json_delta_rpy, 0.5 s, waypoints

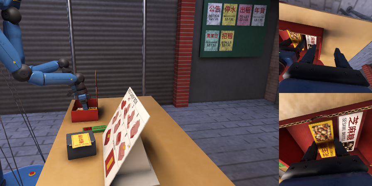R 536 0 34, 17 0 -99, 0 100 0, 55. L 464 147 126, 34 0 -94, 0 100 0, 61. Base. Camera 637 -1332 502, 19 95 -26, 98 -19 1

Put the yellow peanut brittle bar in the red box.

{"right": {"position": {"x": 0.9, "y": 14.2, "z": -12.6}, "rotation": {"roll": 0.1, "pitch": -0.3, "yaw": 0.0}, "grip": 0.55}, "left": {"position": {"x": -0.2, "y": 0.1, "z": 0.0}, "rotation": {"roll": -0.1, "pitch": -0.1, "yaw": 0.5}}, "base": {"forward": -0.3, "left": 0.5, "turn_left": 0.0}}
